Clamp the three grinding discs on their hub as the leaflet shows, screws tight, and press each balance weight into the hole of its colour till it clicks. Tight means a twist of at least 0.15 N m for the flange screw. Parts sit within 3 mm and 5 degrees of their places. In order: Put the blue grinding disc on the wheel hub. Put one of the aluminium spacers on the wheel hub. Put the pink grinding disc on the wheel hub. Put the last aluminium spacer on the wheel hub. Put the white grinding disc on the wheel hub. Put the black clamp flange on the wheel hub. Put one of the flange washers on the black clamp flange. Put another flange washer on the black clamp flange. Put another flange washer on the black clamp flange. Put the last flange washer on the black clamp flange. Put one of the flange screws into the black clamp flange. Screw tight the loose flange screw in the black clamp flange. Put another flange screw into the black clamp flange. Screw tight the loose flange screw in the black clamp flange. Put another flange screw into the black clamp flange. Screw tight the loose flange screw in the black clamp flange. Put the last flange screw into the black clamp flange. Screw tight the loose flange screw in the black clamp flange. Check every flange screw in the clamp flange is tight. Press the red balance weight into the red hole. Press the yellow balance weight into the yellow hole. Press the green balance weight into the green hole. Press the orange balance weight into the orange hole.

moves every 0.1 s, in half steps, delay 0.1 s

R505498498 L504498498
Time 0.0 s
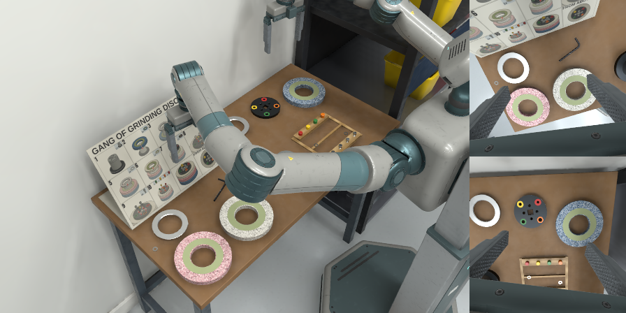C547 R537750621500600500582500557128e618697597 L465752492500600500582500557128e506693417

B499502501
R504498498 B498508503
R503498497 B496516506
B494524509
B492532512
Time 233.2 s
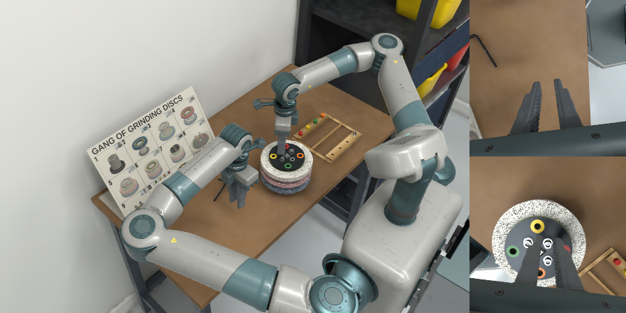C547 R532789526500600500505500600019e610717558 L495785469500600500572500430022e444727401

hold
hold
hold
hold
R501498498502500501481
hold
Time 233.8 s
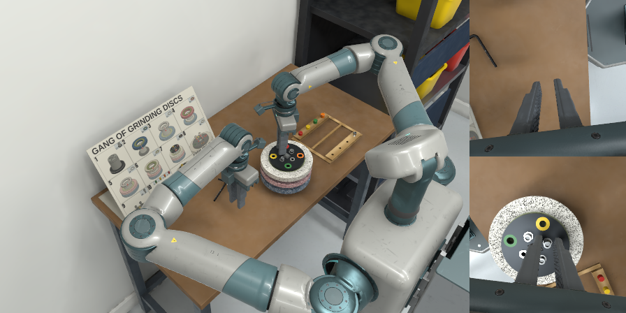C547 R532789526500600500484500599019e610718559 L495785469500600500572500430022e444727401

hold
R501498498
R501498498500526500500e496492498
R501498498500570500500
R501498498500610500500
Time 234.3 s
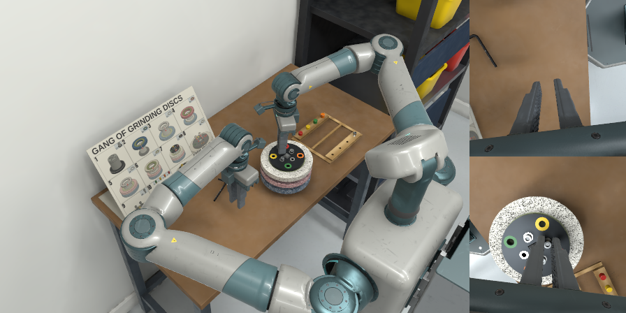C547 R532789526500600500492500600012e610717559 L495785469500600500572500430022e444727401

R501498498500632500500e495488497
R502498496500638500500
R502498496500640500500
R500498496500640500500e497484496
R500498496499640502500
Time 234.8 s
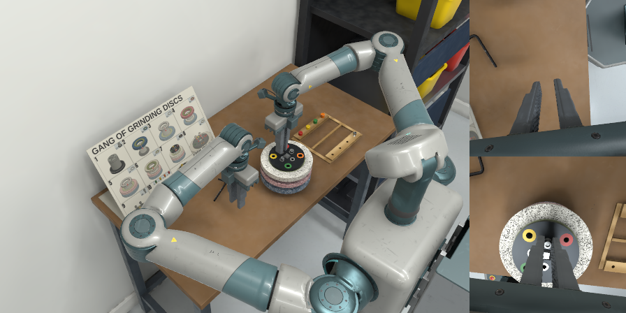C547 R532789526500600501585500553012e610714558 L495785469500600500572500430022e444727401

R500498496499640502500
R500498496499640502500e497486496
R498498495499640502500
R498498495499640502500
R498498495499640502500e496486496
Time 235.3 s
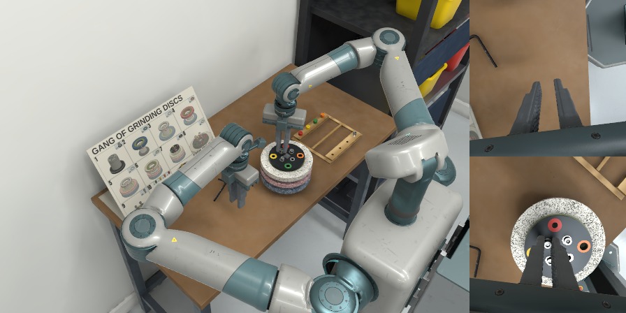C547 R532789526500600501593500462012e610711557 L495785469500600500572500430022e444727401

R498498495499640502500
R497498496501640503500e498480495
R496498496501638503500
R496498496501638503500
R495498497501640503500e492484494
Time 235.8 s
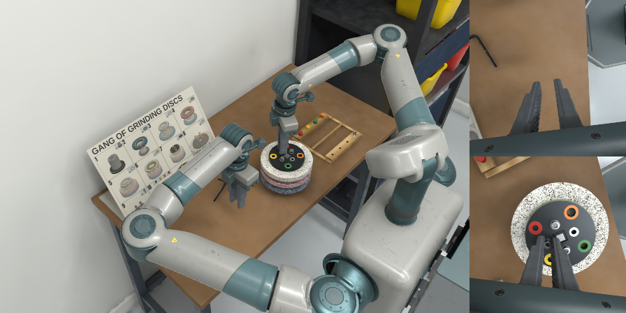C547 R533789526501600500513500401012e610707556 L495785469500600500572500430022e444727401

R496498498501640503500
R496498498501640503500e493480492
R496498498502640501500
R496498498502640501500e493476492
R496498500502640501500
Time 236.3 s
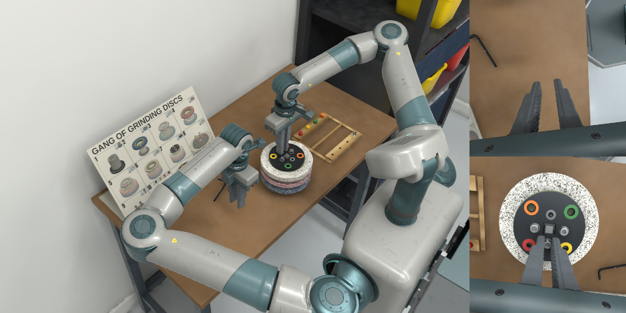C547 R532789525500600500414500448012e610702555 L495785468500600500572500430022e444727401

R497498501502640501500
R497498501502640501500e492476489
R497498501502640501500
R498498499502640501500
R500498500502626501500e488478489
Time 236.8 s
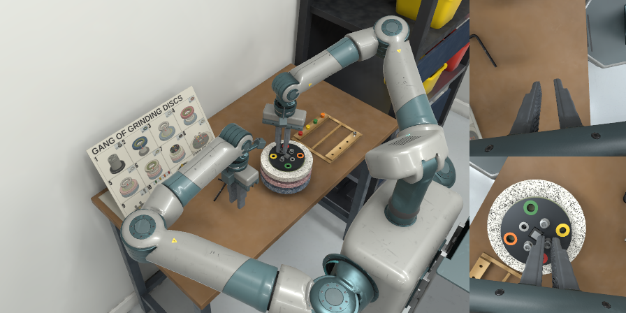C547 R532789525500600500408500540012e609698553 L495785468500600500572500430022e444727401

R500498500502584501500
hold
hold
hold
hold
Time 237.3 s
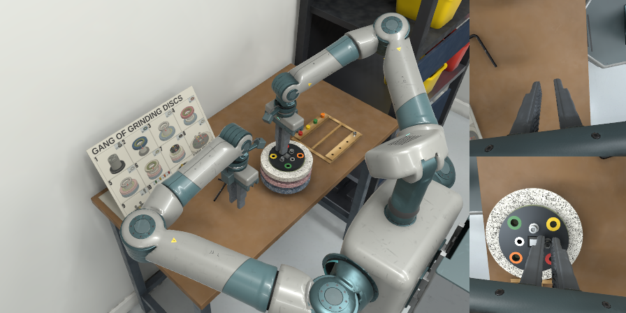C547 R532789526500600500436500577012e609695552 L495785468500600500572500430022e444727401

R500498500502500501510
R500498500502500501508
R501498498
R502498496500500500500
R502498496500486500500
R501498498500444500500
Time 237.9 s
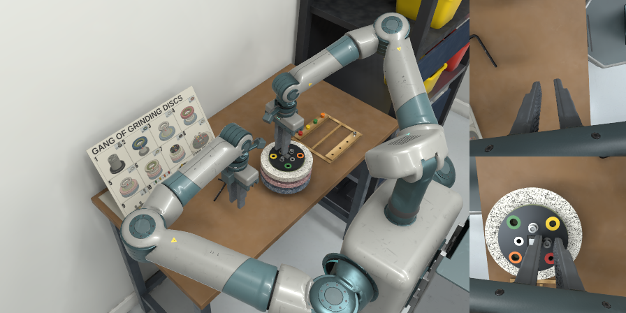C547 R532789526499600500437499577020e609695552 L495785469500600500572500430022e444727401

R501498498501402498500e496518507
R499498497501374498500
R502500496501364498500
R500498496500360500500e499528511
R501498498500360500500
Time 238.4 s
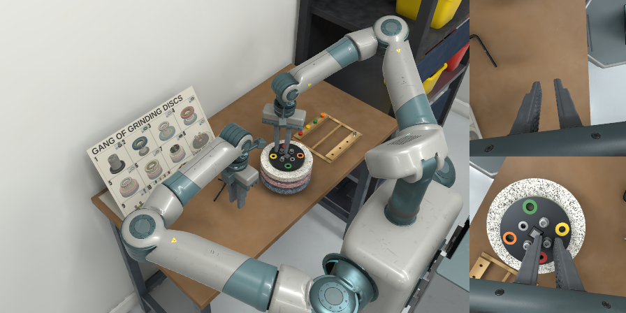C547 R532789526500600500400500510020e609700554 L495785469500600500572500430022e444727401

R501498498500360500500e501520507
R501498498500360500500
R501498498500360500500
R499498497500360500500e496522507
R501500498500360500500
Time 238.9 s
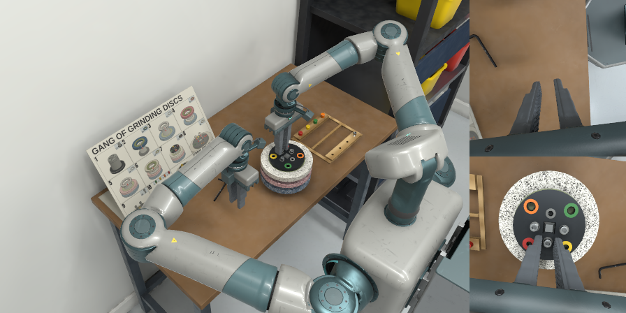C547 R532789526500600500434500425020e610704555 L495785469500600500572500430022e444727401

R501498498500360500500
R502498496500360500500e497518505
R502498496500360500500
R500498496500360500500
R499498497500360500500e496518504
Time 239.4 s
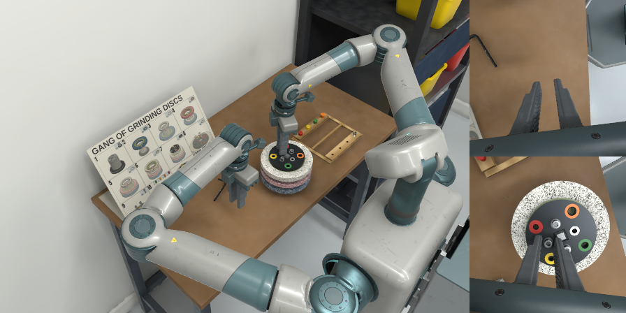C547 R532789526500600500533500406020e610708556 L495785469500600500572500430022e444727401

R501498498502360501500
R501498498502360501500
R502498496501360498500e496518504
R499498497501360498500
R499498497501360498500e496510503
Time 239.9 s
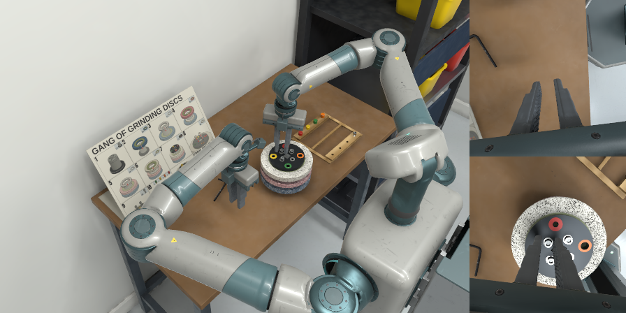C547 R532789526499600500598501483020e611712558 L495785469500600500572500430022e444727401

R499498497500360500500
R501498498500362500500
R501498498501362498500e496518504
R501498498501360498500
R502498496501360498500e496510503
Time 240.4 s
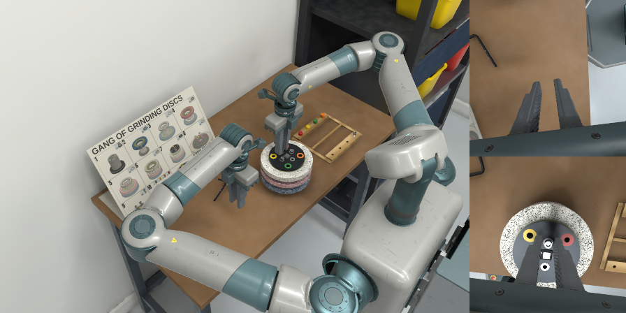C547 R532789526500600500564500577020e610715558 L495785469500600500572500430022e444727401

R500498496500364500500
R502498496502402501500
R501498498502448501500
hold
hold
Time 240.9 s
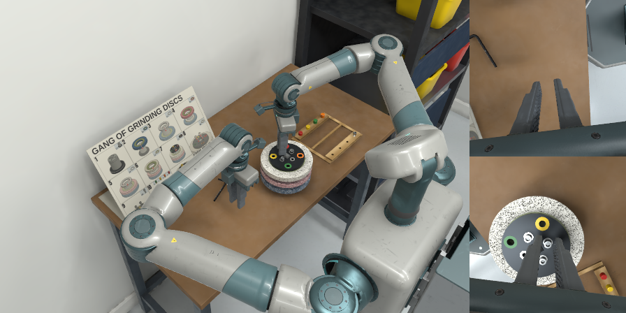C547 R532789526500600500485500599020e610718559 L495785469500600500572500430022e444727401

hold
R499498497500500500480
hold
R501498498
hold
R501498498500506500500
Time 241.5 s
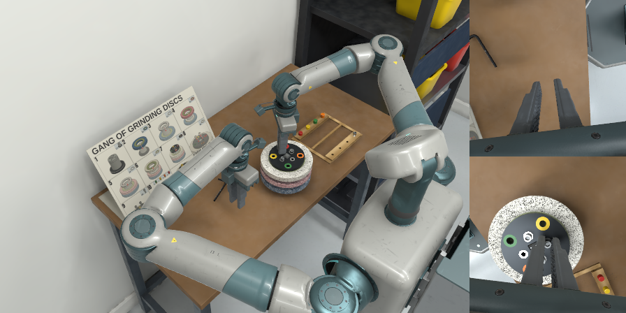C547 R532789526500600500484500599010e610718559 L495785469500600500572500430022e444727401

R501498498500542500500
R501498498500588500500e495490497
R501498498500622500500
R501498498500634500500e497482496
R501498498500638500500
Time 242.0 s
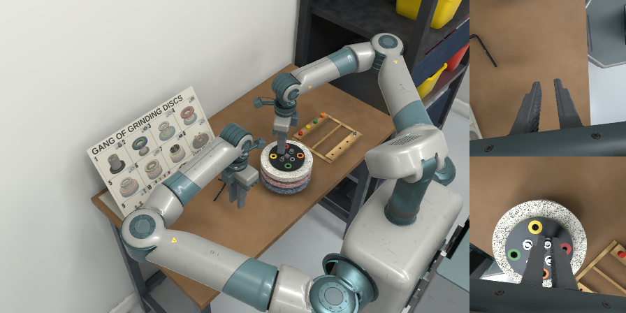C547 R532789526500600500535500594010e610716558 L495785469500600500572500430022e444727401

R500498496500640500500
R500498496500640500500e496488498
R500498496499640502500
R500498496499640502500e496486496
R500498496499640502500
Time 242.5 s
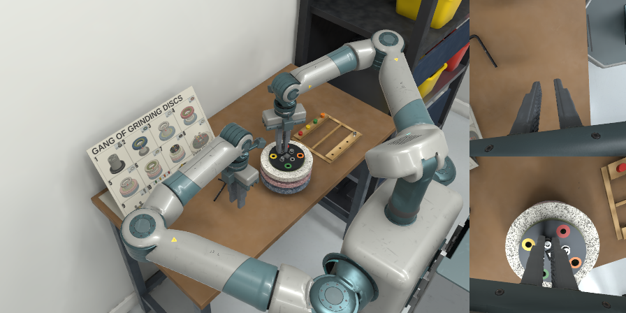C547 R532789526500600500599500516010e610713558 L495785469500600500572500430022e444727401

R500498496499638502500e494486495
R498498495500638500500
R497498496502640501500e496482496
R497498496502640501500
R497498496501640503500e496482494
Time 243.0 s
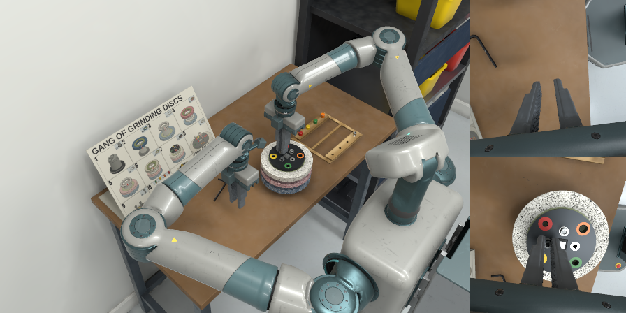C547 R532789526501600500563500422010e610710557 L495785469500600500572500430022e444727401

R497498496501640503500
R497498496501640503500
R496498498501640503500e496480494
R496498498501640503500
R496498498502640501500
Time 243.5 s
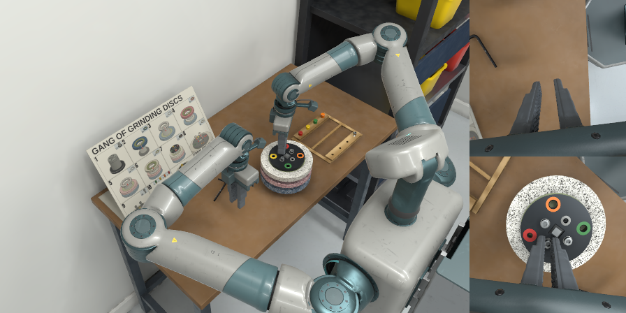C547 R532789526500600500464500407010e610706556 L495785469500600500572500430022e444727401

R496498498502640501500e496478494
R496498498502640501500
R498498499502638501500
R498498499502638501500e493478492
R498498499502640501500
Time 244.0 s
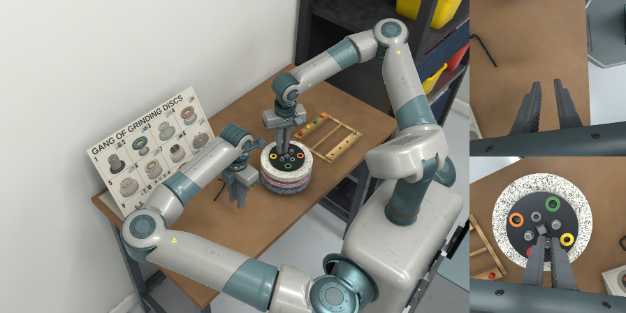C547 R532789526500600500401500485010e609701554 L495785469500600500572500430022e444727401

R498498499502640501500
R498498499502640501500e492474489
R498498499502610501500
R500498500502566501500
hold
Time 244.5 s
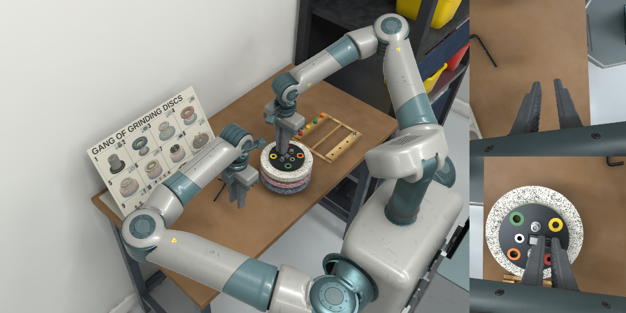C547 R532789526500600500431500573010e609696552 L495785468500600500572500430022e444727401

hold
hold
hold
R501498498500500500510
R501498498500500500509
hold
